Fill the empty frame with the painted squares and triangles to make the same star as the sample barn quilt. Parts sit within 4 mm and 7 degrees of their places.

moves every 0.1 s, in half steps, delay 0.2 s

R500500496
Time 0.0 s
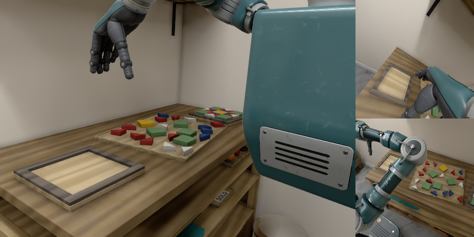C515 R467515390500600499427501568096t515488623i521606624m504606625r487607622l472604602e534471440

hold
Ri501500500r500489501l500498501
Ri502500500m501500500r500458494l502476507
Ri502500500m502500500r502437467l506446496
Rm502500500r503449447l507439468
Rr502476456l505461455
Rr501496479l501489465
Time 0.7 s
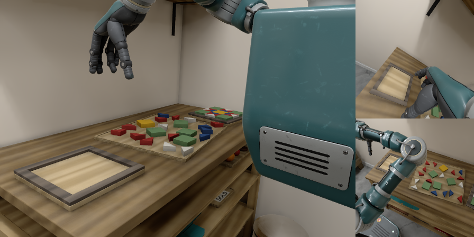C515 R467516390500600499427501568096t515488623i523605624m505606625r488563614l474577609e534471440

Rl500501483
Rr500500498
Rr500501496l501500497 B504496500
B512486501
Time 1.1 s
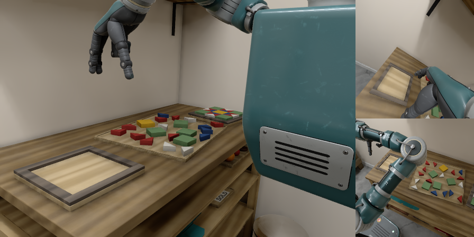C515 R467516390500600499427501568096t515488623i523606624m506606625r490539570l478539563e534471440

R500500502r500500498 B523474502
Rr500500499 B530467502
B530466502
B524474501
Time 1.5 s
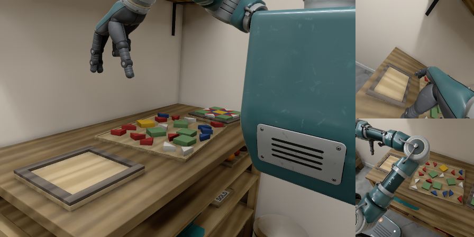C515 R467515399500600500427501568096t515488623i523606624m506606625r490540567l479539560e533471453

B512487501
hold
hold
hold
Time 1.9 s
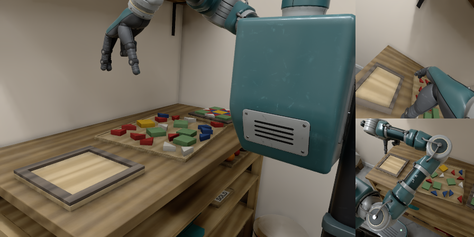C515 R467516414500600498426501568096t515488623i523606624m506606625r490540566l479539560e533471463

hold
hold
hold
hold
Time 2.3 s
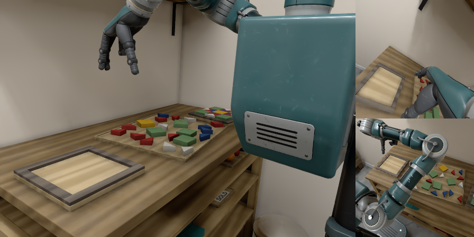C515 R467515411500600499426501568096t515488623i523606624m506606625r490540566l479539560e533471462

hold
hold
R509510516t500501500i500497501m500499500
R518522537t500506501i500490501m500493500
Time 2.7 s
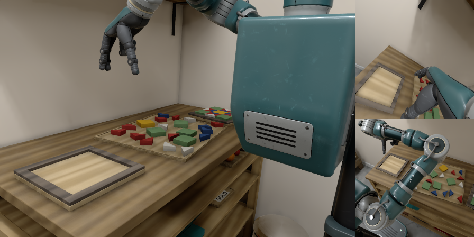C515 R467515411500600499426501568096t515488623i523606624m506606625r490540566l479539560e533471462

R527534555t500512501i500485501m500488500
R535540568t500514501i501488500m500488500
R544548578502502502500t500512500i501490500m500488500
R552554585t500510500i500489500m500488500e591542555
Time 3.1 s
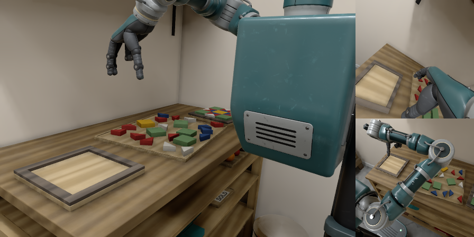C515 R470520419500600499426501568089t515494624i523595626m506600625r490540566l479539560e539475468

R556556585t500512500i500488500m500488500
R560556583502500500500t500513500i500489500m500488500
R562558581t500511500i500490500m500488500
R566558580t500510500i500495500m500493500e617546520
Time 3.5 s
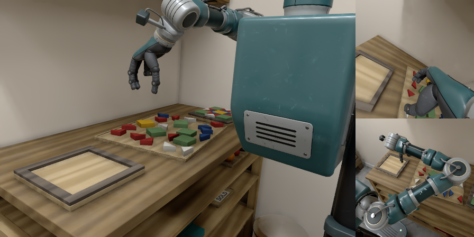C515 R481531437499600500427500568059t515509624i524581626m506584625r490540566l479539560e558485479

R570558576502502500500t500502500i500496500m500495500
R572556572t500503500m500497500
R575556570t500501500i500498500m500498500
R577556568502500500500t500507499i499496499m500496499r500500498l500500498
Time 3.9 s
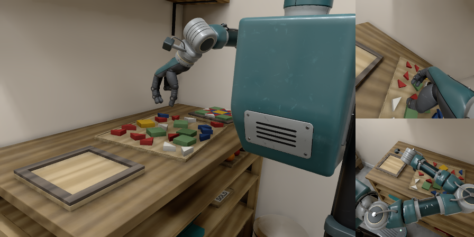C515 R498546457499600500427499569037t515520624i524572626m506573625r490540566l479539560e589498484

R581558564t500501500i500499500m500499500r500501500l500500499
R581556560502502502500i500501500
R572546550t500498500r500500501l500500501
R560538537502500500500
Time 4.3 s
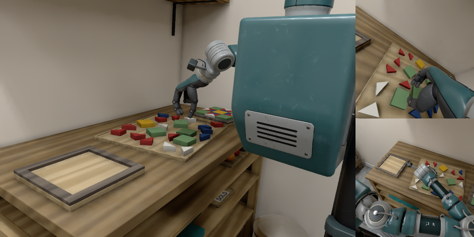C515 R515559472499600501427498569030t515524624i523569625m506570625r490540566l479539559e616506477

R543528526
R527518517
R514508507
hold
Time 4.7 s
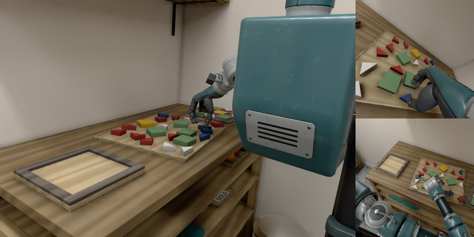C515 R527566480498600502428497569033t515523624i524571625m506570625r490540566l479539560e628508470

hold
hold
hold
hold
R500498494
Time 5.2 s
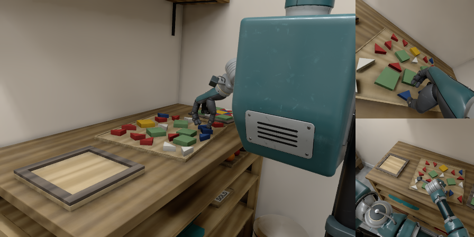C515 R528567481498600502428497569033t515523624i524571625m506570625r490540566l479539560e629508470

hold
R498498496
hold
hold
R504506500500502500500
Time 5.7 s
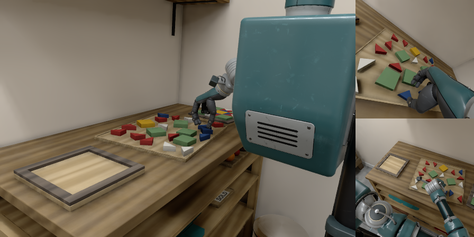C515 R528567480498600502428497569033t515523624i524571625m506570625r490540566l479539560e628508470

R508516502
R506520502
R504518502
R502522500
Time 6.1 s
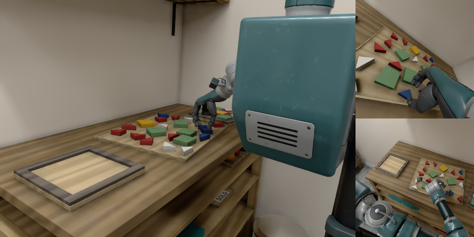C515 R529570481498600502428497570033t515523624i524571625m506570625r490540566l479539560e629509469

R500524496
R500522496
R500520496
R498514498
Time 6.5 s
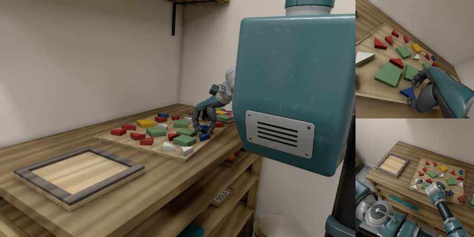C515 R529574481498600502428497570033t515523624i524571625m506570625r490540566l479539560e629509470

R498510498
R500506498
hold
hold
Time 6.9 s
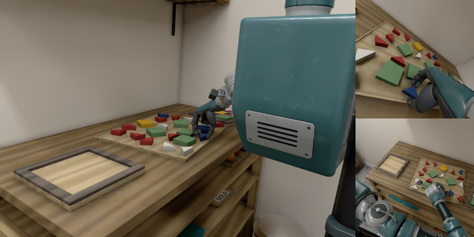C515 R529577481498600502428497570033t515523624i524571625m506570625r490540566l479539560e628510470

hold
Rt500505500i500494500m500494500
Rt500511500i500489500m500489500
Rt500511500i500488500m500488500
Rt500509500i500494500m500495500
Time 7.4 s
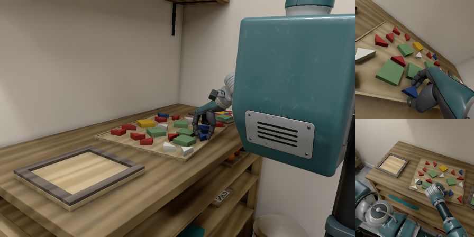C515 R529577481498600502428497570023t515527624i524566626m506565626r490540566l479539560e628510470

Rt500502499i499499499m500499499r500500499
Rt501503499i499499499m500498498r500500497l500500498
R500492498t501503498
R500480498m500498499r500500497l501500497
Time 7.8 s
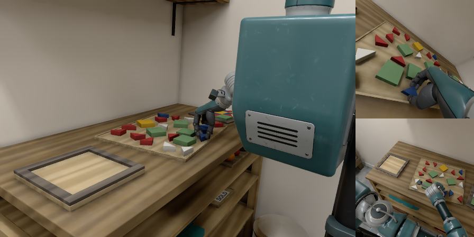C515 R529577481498600502428497570020t515528625i524563626m506563626r490540565l479539559e628510470

R494468494t500504499r500501498l501501498
R483460485
R463462472
R440466459502498500500r500501498l500500499
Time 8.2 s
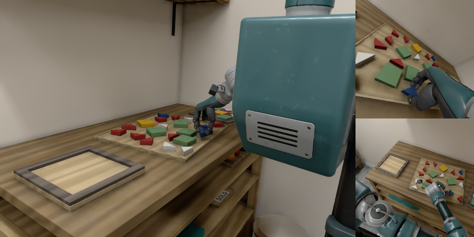C515 R528572481498600502428497570020t516528624i524563626m506563626r490541562l479540556e628509470

R421474446500496500500
R407476437500496502500
R401478431500496502500
R400482429500494500500
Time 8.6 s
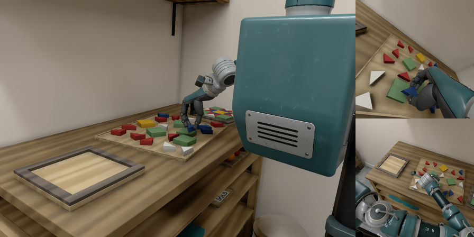C515 R511565470498600502427497568020t515528624i524563626m506563626r490542561l479540555e608509480

R400484427500494500500
R402486425500496500500
R404488425500496502500
R404490423500494502500
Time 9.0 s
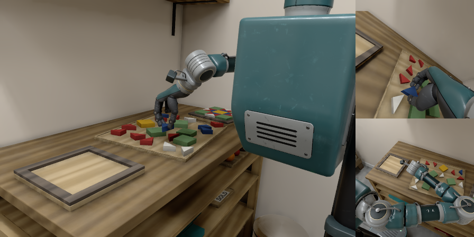C515 R492562457498600502424497565020t515528624i524563626m506563626r490542560l479540555e585510485

R406492423500494500500
R406496423500496500500
R406498421500496502500
R406498421500494502500
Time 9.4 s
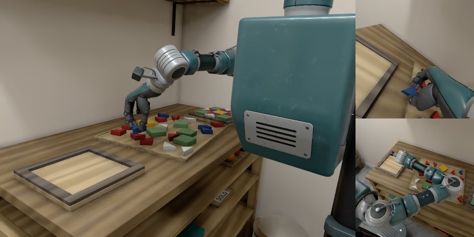C515 R471560442498600502422497563020t515528624i524563626m506563626r490542560l479540555e556512482

R408502419500494500500
R408508419500496500500
R418512426500496502500
R433516436500496502500e431436442
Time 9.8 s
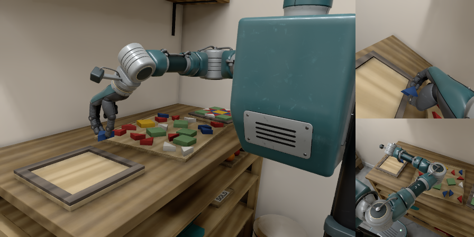C515 R450561425498600501420498560020t515528624i524563626m506563626r490542560l479540555e532514471

R450518453t499504499e448436453
R467514472502498502500e470480468
R485518485
hold
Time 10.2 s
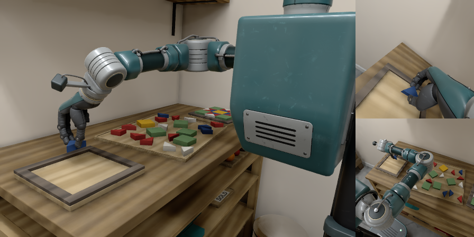C515 R436565413498600502419497558020t515528624i524563626m506563626r490542560l479540555e516507458

hold
hold
hold
hold
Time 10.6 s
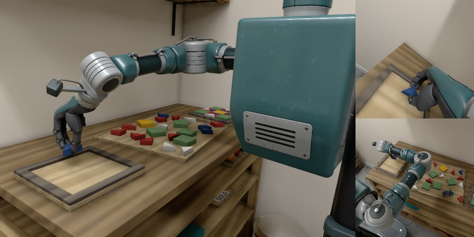C515 R435566412497600502418497558020t515528624i524563626m506563626r490542560l479540555e515508456

hold
R502500498
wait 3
R502508502500504498500
R502518506500506498500
R500522504500506498500
R500520500
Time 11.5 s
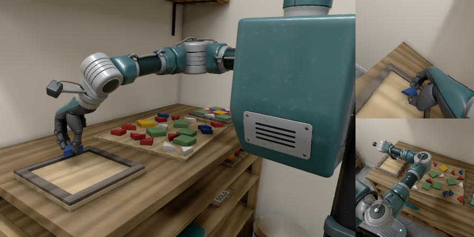C515 R435567413498600502419497559020t515528624i524563626m506563626r490542560l479540555e515508456

R500518498500502500500
R502518500
R502520500
R500518498
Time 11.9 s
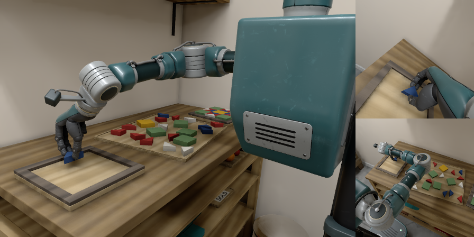C515 R435572413499600502421498561020t515528624i524563626m506563626r490542560l479540555e514511455

R500516498
R500514498500502500500
hold
hold
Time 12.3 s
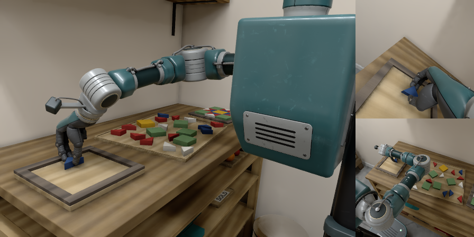C515 R435576413499600502421498561020t515528624i524563626m506563626r490542560l479540555e514514455

Rt501503499m500499499
Rt500501500i500499500m500499500
Rt500499500i500501500m500501500
Rt500499500i500502500
Rt500498500i500503500m500502500
Rt500497500i500503500m500503500
Rt500496500i500503500m500504500
Rt500499500i500504500m500504500r500500502l500500502
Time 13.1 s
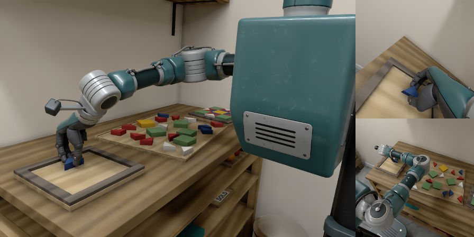C515 R435576413499600502421498562023t514527624i524565626m506564625r490542560l479540555e514514454

Rr500498503
Rt501501500i500501500r500498503
R502496498r500499503l500500502
R502480498
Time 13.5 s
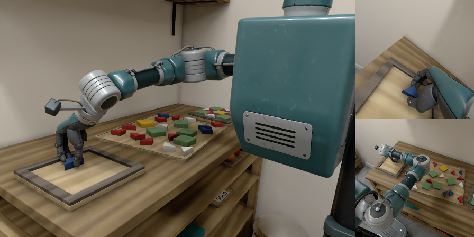C515 R435576413499600502421498562030t514524624i524569626m506569625r490541562l479540557e514514454

R502464500
R509458511r500500501l500500501e509474512
R519460525e523470527
R533466550500502500500l500499501e538476542
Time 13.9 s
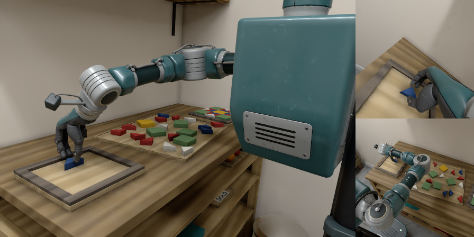C515 R435573413499600502421498562029t515525624i524569626m506569625r490540565l478540558e514512455

R548476573e559488559
R559480591500504500500e577486566
R567484602500504500500e589486567
R571488606500504500500e599488563
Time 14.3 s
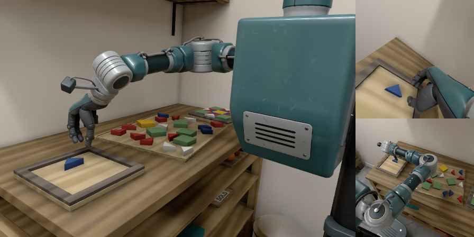C515 R442565424498600502422498562029t515525624i524569626m506569625r490540566l478539560e523507464

R571490604500504500500l501500500
R569492604502504500500
R567494604502504500500e604498537
R569496604500504498500e607496530
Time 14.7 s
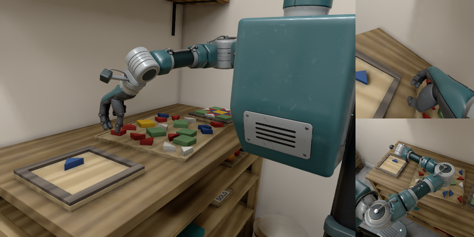C515 R459562449498600501424498565029t515525624i524569626m506569625r490540566l479539560e550505480

R569496604500504498500e605500521
R569498604500504500500e603498513
R569498604502504500500
R569500604502504500500
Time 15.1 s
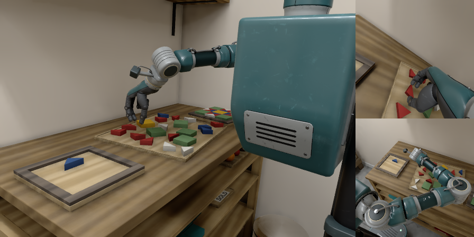C515 R472562470498600501426498567029t515525624i524569626m506569625r490540566l479539560e568504485

R569500606500504500500
R569502604500504500500
R569504604500504500500
R569508604500504500500e559500487
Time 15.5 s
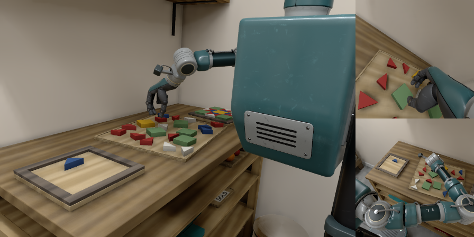C515 R487562493498600502428497569029t515525624i524569626m506569625r490540566l479539560e588505485

R569510604502504500500e553498487
R569512604502504500500e541500488
R567516600500504500500
R558518585500504500500
